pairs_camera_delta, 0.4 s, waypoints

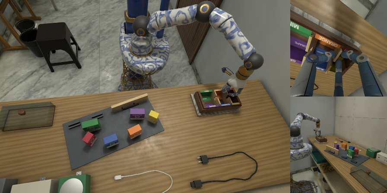R 489 -28 907, 0 52 86, 99 -11 7, 19, tips 0 -19 146, 14 8 146, -15 9 146. Base. Camera 1610, 6 -50 -87

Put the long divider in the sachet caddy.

position x=-5 y=-22 z=-43 grip=+1 thumb thumb_x=+0 thumb_y=+1 thumb_z=+0 index index_x=+1 index_y=+1 index_z=+0 middle middle_x=+0 middle_y=+0 middle_z=+0 | base forward=+0 left=+1 turn_left=+0.0
